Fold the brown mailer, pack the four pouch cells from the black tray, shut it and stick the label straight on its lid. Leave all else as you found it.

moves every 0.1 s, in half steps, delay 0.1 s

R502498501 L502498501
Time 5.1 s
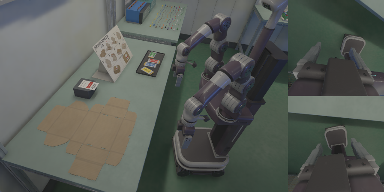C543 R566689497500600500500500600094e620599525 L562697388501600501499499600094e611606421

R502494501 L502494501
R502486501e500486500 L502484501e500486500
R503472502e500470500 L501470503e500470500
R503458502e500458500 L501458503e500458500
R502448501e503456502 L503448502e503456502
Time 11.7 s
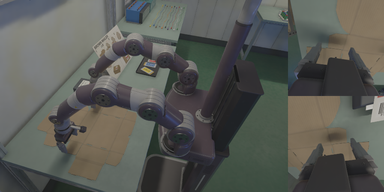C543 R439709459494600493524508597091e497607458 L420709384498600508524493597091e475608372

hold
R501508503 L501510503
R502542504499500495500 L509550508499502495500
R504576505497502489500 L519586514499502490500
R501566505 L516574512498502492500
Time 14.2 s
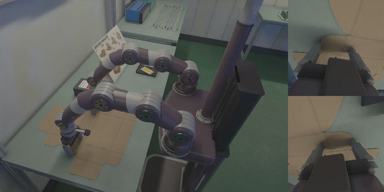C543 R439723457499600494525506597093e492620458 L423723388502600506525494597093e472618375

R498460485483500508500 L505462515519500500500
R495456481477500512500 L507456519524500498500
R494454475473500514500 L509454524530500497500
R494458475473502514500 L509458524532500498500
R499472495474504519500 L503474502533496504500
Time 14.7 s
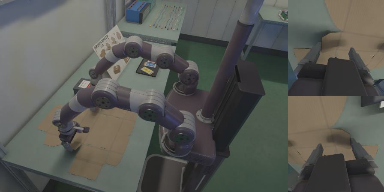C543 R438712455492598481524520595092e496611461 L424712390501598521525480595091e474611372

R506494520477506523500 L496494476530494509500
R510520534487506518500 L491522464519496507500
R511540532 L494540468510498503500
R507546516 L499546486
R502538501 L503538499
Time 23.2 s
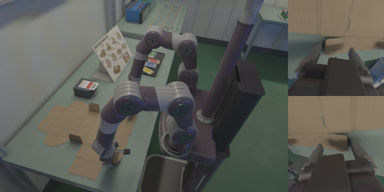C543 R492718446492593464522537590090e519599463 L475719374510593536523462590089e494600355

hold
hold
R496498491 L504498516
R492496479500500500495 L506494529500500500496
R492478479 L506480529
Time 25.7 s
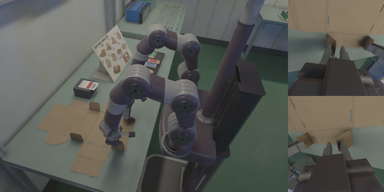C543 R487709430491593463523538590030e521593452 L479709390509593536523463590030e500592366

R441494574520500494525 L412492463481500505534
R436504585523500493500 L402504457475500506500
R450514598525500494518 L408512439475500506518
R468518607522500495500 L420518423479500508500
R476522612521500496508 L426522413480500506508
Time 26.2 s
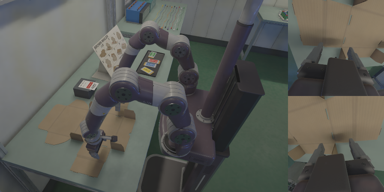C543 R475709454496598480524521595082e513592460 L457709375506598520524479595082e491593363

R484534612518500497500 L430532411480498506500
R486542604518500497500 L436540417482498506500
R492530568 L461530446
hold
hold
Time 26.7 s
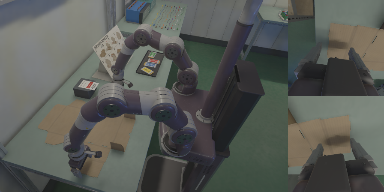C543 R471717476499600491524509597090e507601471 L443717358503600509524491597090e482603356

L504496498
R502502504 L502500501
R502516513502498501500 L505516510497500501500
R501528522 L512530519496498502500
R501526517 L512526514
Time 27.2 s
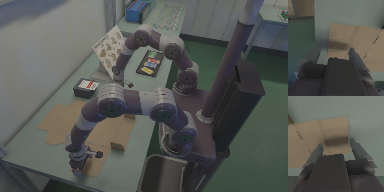C543 R471719478498600493523508597090e507602472 L444719358502600507524493597090e481604357

R502516508502500501500 L508516507
R504512500 L503510499
R503510499 L501510498
hold
hold
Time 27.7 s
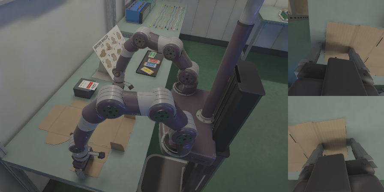C543 R471723480498600494523506597090e505605473 L445723359501600506523494597090e480607358

R499502490 L502500508
R497498482 L504500516
R495498481 L506498518
R498498485 L505498515
R499498490 L503498511
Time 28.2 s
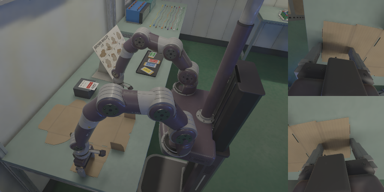C543 R470723477498600494523506597090e505605471 L445723362501600506523494597090e480607360

R500498493 L505498508
R500492493 L505492508
R500482493 L505484508
R500474493 L505476508505500499500
R501470491492500502500 L506470509508502498500
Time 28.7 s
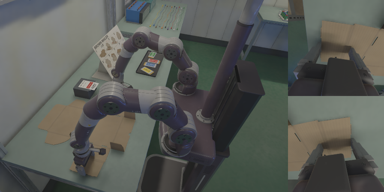C543 R470721476498600494523506597092e505604470 L445722363501600505523495597092e481605361

R499462486486500503500 L506462513511502497500
R497456482484498504500 L507456519515500495500
R496454476484498504500 L509454524518500494500
R497458475484500504500 L510458525518500494500
R500474496484500504500 L505474503518500494500
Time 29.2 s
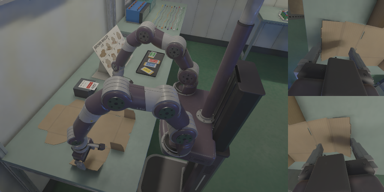C543 R470711474496599486523515596092e509597471 L446712365503599514523486596091e485599359

R507494523484500504500 L497494477516500496500
R511524535487500502500 L491524464511500497500
R511548532 L492548467
R506556518 L499558483
R502550501 L503550499
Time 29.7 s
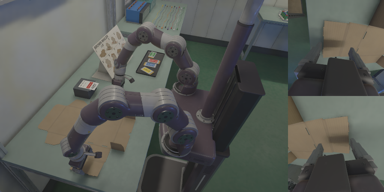C543 R471714478494597476522525594090e510601478 L445714361506597524523475594090e482603353

R502530497 L503530502
hold
hold
hold
R500500493 L505500508
R498498485 L507498516
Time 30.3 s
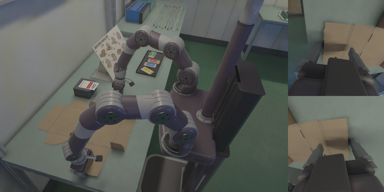C543 R471720478494597476522525594090e508606479 L445721361506597524523476594090e480608353

R497484482 L507484519
R497468486499500502490 L505466515502500501490
R498456485 L507456516
R500458481497500501473 L511456521504500498463
R498462480 L509462520
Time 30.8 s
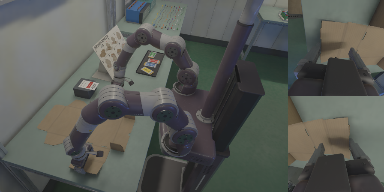C543 R470716476494597477522524594082e509601476 L445716363504597523523477595092e483603355

R497468482498498499474 L506468518503502499460
R498480487 L507480516501502498460
R499490490497500501479 L506490513501500498460
R500498496 L504498505503500499460
R502502504 L500502496503500499473
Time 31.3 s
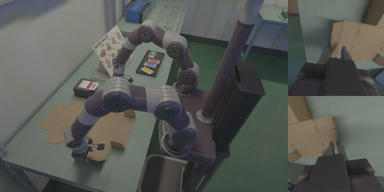C543 R469708472494597476522525594009e511596473 L447709367505597524523476594036e485598357

R503502507500500500500
L501500498500500500500
hold
R503498499500500500491 L502500501500500500492
hold
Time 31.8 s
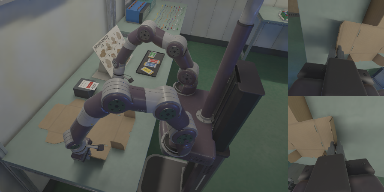C543 R469709472494597476522525594009e511597473 L446709367506597524523475594008e485599356

hold
hold
hold
hold
R500486496505498499500 L504486505493502503500
R499472490513498498500 L504472512488502504500
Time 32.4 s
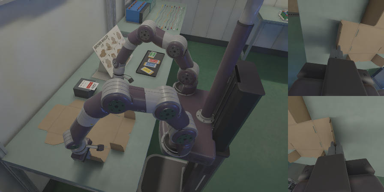C543 R469709472494597476523525594006e511597473 L446709367506597524522475594002e485599356

R498456480519498495500 L508456521482502506500
R495446469522500495500 L511446532478502505500
R490444454526500492500 L511440547474502508500
R488446443526498492500 L514444558474502508500
R486452438518498494500 L516450566484502504500
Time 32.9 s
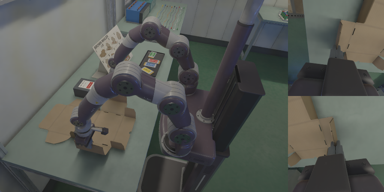C543 R468698466497600493524507597006e514588463 L448699373501600507523493597002e492589366

R486462435504498498500 L518460567497502501500
R484476430489498503500 L518476570511502497500
R484486427481498505500 L519488572519502495500
R486500431478498505500 L520500571522502495500
R486510438478498505500 L519512565522502495500
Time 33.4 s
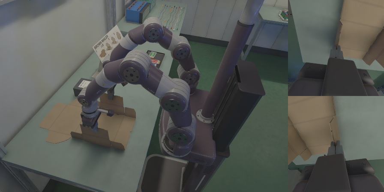C543 R463690447498600494523506597006e516585452 L453690392501600506523494597002e499584375

R489516449481500505500 L515520552519502495500
R492514463486500503500 L510516537515502498500
R502498501497500501500 L501498498503502499500
R512480538508498498500 L493480461491502504500
R518476563516498496500 L488478439485500505500
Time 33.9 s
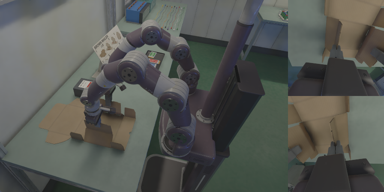C543 R462692440496599486523514596007e514588450 L454692399503599514523486596002e498586377

R520486571516500496510 L484486430485500505510
R520504582498500499506 L481504416500500500500
R522516591481498505535 L477518407518500497540
R524524592475500506500 L479522408525502494500
R521516576478500505500 L480514422521502496507
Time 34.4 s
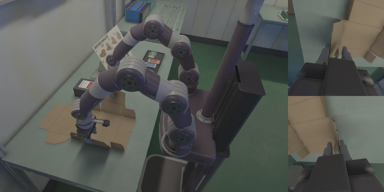C543 R466691458496599486523514596028e517585460 L450692381503599514523486596042e496585368

R512472538496494502500 L481474462502500501500
R502432492514486499500 L476438509483498508496
R490438443520464503500 L452450553475498515500
R481470409516440508512 L426490579478498517500
R472500392511418513500 L414528591484498514500
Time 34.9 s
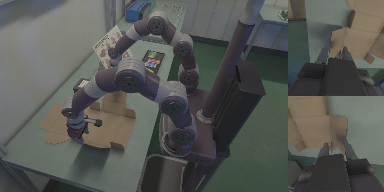C543 R467683460496599486504514599050e521582462 L440686378498599510524490597045e495585365

R472514389505408519512 L418550588488500512500
R476522389500402523500 L428568580490500508500
R480530394497402524510 L441574567494500506500
R480550401490402524500 L466550540
R481568409482406522505 L489520514
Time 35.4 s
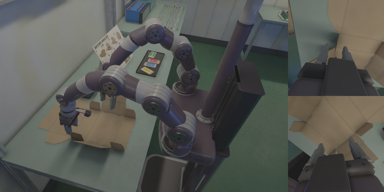C543 R460689432490598483427505568083e517585449 L420701398493600500524501597045e481603381

R484580422479424520500e447568484
R488588432480446518500e447574484 L503498499501500503500
R492598444480472514500
R495596455481492507500 L502500501
R499562474488500504500
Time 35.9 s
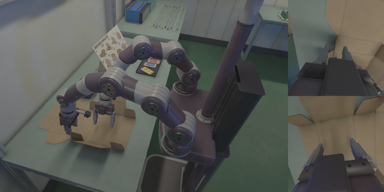C543 R456710415492593463403500523088e504603443 L420702398491600501523501597045e480606382

R501522491
hold
hold
R501514503 L500502500
R500526504 L499512502500500500497
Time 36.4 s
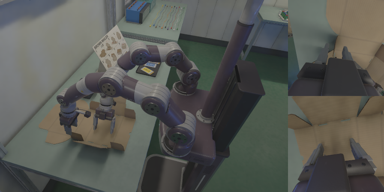C543 R455718411490590459403500523088e502610442 L420702398491600501523501597045e480606382

R501524505 L500540500
R502516504 L500562500500500500497
R502514501 L501556498500500500497
R502518501 L502534501500500500497
L502516501502500501497
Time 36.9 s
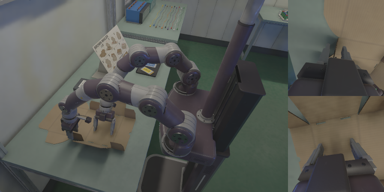C543 R455722412490590458403500523088e501613443 L419712398492600501523501597039e477613383

L499504502502500501497
L498500499500500500497
L500498500499500502497
L500498500499500502497
L499498502500500500497
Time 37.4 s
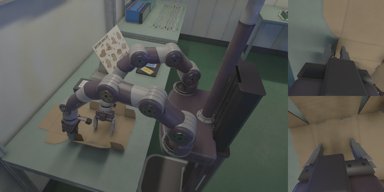C543 R455722412490590458403500523088e500614443 L420714398491600501523501597030e476614383

L499500502500500500497
L500500500500500500497
L502498501500500500497
L500498500500500500497
L499498502500500500497
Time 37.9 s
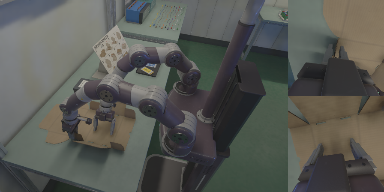C543 R455722412490590458403500523088e500614443 L420714398491600501523501597024e476614383

L499500502500500500497
L500500500500500500497
L500500500500500500497
L500498500500500500497
L499498502500500500497
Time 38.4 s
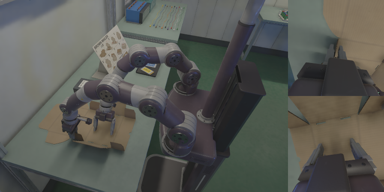C543 R455722412490590458403500523088e500614443 L420714398490600501523501597015e476614383

L499500502498500499497
L500500500498500499497
L502500501500500500497
hold
L500498500500500500497
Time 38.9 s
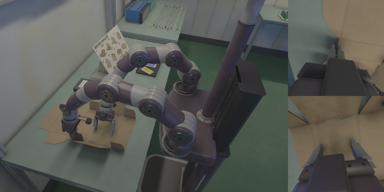C543 R455722412490590458403500523088e500614443 L420714398491600501523501597009e476614383

hold
hold
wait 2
L517486499
L537474497500502500500
L553470495501502505500
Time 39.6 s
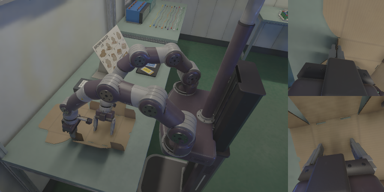C543 R455722412490590458403500523088e501614443 L420714398491600501523501597007e477613383

L558476493502500508500
L562484491502500508500
L566492488500502507500
L567504487500502504500
L561516488501500503500
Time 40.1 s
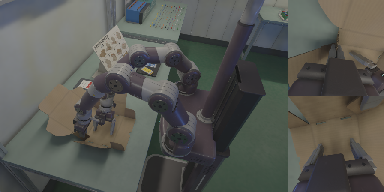C543 R455722412490590458403500523088e501614443 L433710396483598503523501597007e487600381

L555526487
L548534487
L538538491
L526538495499500497507
L514528497
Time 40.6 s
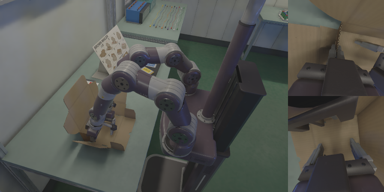C543 R455722412490590458403500523088e500614443 L448715393480598504523501597007e490598381

hold
hold
L504494500499500497514
L529472487495500485500
L561452474493500473505
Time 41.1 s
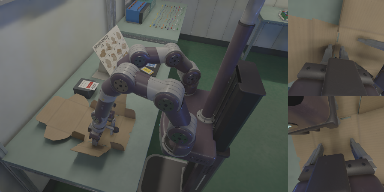C543 R455722412490590458403500523088e500614443 L450718392481598504523501597028e490600381

L591464466493500473500
L614494466494500480497
L625514468496500488500
L620518472499500495497
L576512483
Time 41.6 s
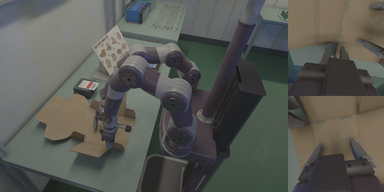C543 R455722412490590458403500523088e500614443 L474713385498600499524501597030e498591378

L529506494501500498497
L504502500
L500500500499500497497
hold
L499500502500500500497
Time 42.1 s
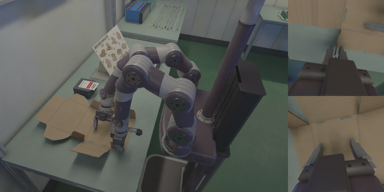C543 R455722412490590458403500523088e500614443 L484714382499600500524501597021e500590378

hold
L499500502500500500497
hold
L500500500500500500497
L500500500
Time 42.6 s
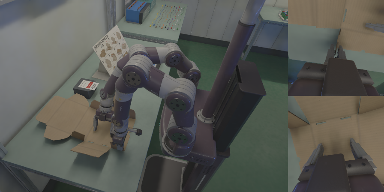C543 R455722412490590458403500523088e500614443 L484714382499600499524501597015e500590378

L499500502500500500497
hold
L497500501498500499497
L498500499
R503518502
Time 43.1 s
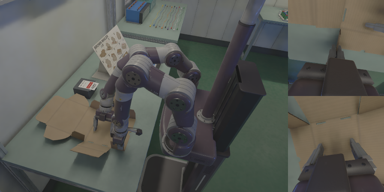C543 R455722412490590458403500523088e500614443 L484714383499600500524501597007e500590378

hold
hold
L481488505
L462476512
L447472517498500496500
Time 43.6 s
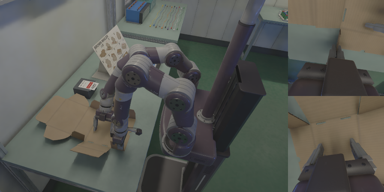C543 R455722412490590458403500523088e500614443 L484714383500600500523500597006e500589378

L445476521496500491500
L440484522496500488500
L435494522496500491500
L434506520497500493500
L436520520499498495500
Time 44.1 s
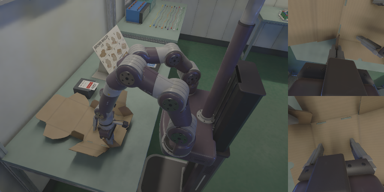C543 R455722412489590458403500524087e500614443 L470709387510599496524501597007e494591379

L445530518
L454538514
L467544508
L479544504
L496536500
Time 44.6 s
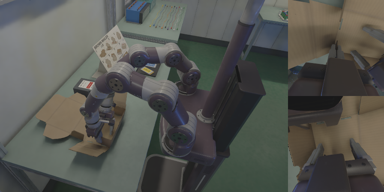C543 R455722412489590458403500524087e500614443 L456713391513599496524501597006e485601382

hold
hold
R510474511508500498500
R513430522516502496500
R514394523521502496500
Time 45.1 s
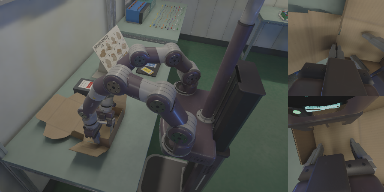C543 R456720413491591460403501524088e501612443 L453716392513599496523501597006e484603382

R530396520522500495481
R555420506516498496500
R576450487511498497468
R578496475
R562534472502500497480
